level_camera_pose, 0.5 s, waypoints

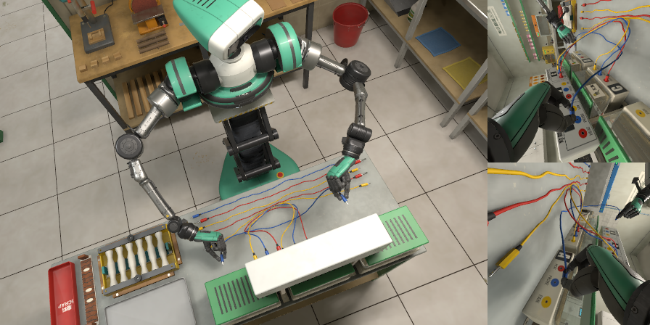R -248 1287 257, 35 53 -78, 91 0 41, 2, tips 15 34 124, 16 57 125, 7 45 62, -10 43 56, -22 42 51. L 206 1104 416, 22 56 -80, 96 1 27, 0, tips 15 -36 124, 17 -58 126, 7 -45 62, -10 -43 56, -22 -42 51. Base. Camera 1370, -11 88 45, 99 12 0
R438822314535553422591500541002t500500500i500500500m500500500r500500500l500500500 L551776354522556420596501527000t500500500i500500500m500500500r500500500l500500500 B500500500

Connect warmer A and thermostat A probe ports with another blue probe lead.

R442824309547552429584500555000t501507498i501494498m500500501r500499500 L551777342508556418599501511000t502492498i500506498m500500501r500501500
